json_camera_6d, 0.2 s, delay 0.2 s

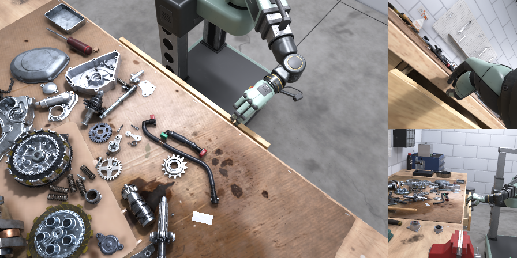R 138 -31 870, -61 61 50, -48 20 -85, 12, tips 15 33 125, 24 61 125, 6 60 126, -10 41 66. Camera 1535, 3 -47 -88
{"arm": {"position": [0.138, -0.031, 0.870], "rotation": [0.622, 0.763, -0.173, -0.485, 0.202, -0.851], "gripper": 0.012, "thumb": [0.015, 0.033, 0.125], "index": [0.024, 0.061, 0.125], "middle": [0.006, 0.060, 0.126], "ring": [-0.010, 0.041, 0.066]}}

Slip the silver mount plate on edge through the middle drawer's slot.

{"arm": {"position": [0.090, -0.080, 0.824], "rotation": [0.658, 0.729, -0.188, -0.558, 0.304, -0.772], "gripper": 0.027, "thumb": [0.015, 0.025, 0.125], "index": [0.024, 0.069, 0.125], "middle": [0.006, 0.069, 0.126], "ring": [-0.010, 0.041, 0.066]}}
